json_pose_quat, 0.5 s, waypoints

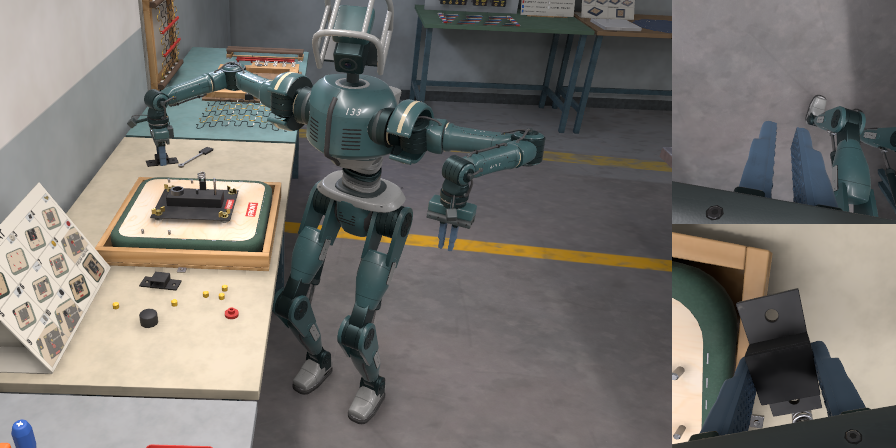R 234 -615 110, 0 -1 -100, -58 -82 0, 44. L 295 453 187, -1 -1 -100, 11 -99 1, 14. Base. Camera 1635 916 1030, -75 -44 -50, -53 85 4
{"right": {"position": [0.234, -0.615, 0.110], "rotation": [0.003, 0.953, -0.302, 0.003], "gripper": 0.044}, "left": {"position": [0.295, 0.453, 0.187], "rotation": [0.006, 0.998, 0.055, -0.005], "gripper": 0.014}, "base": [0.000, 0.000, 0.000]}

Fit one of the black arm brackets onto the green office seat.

{"right": {"position": [0.288, -0.500, 0.117], "rotation": [-0.001, 0.885, -0.465, 0.000], "gripper": 0.034}}
